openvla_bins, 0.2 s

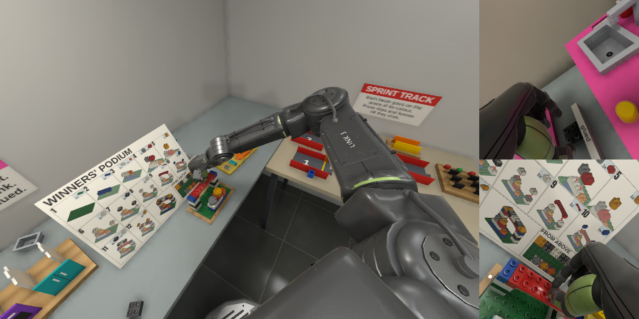R -151 81 699, 1 71 71, -87 -34 35, 0, tips 15 39 123, 16 54 124, 6 43 74, -10 41 66, -21 39 59. L -771 536 301, 0 71 71, 46 -63 63, 27, tips 15 -17 124, 16 -75 125, 6 -43 74, -10 -40 66, -21 -39 60. Base. Camera 1434, 0 -71 -70

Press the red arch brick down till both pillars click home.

128 130 130 128 128 128 0 127 125 130 127 132 130 128 128 129 128 128 129 128 128 128 128 128 128 128 128 128 72 128 128 128 128 128 128 128 128 128 128 128 128 128 128 128 128 128 128
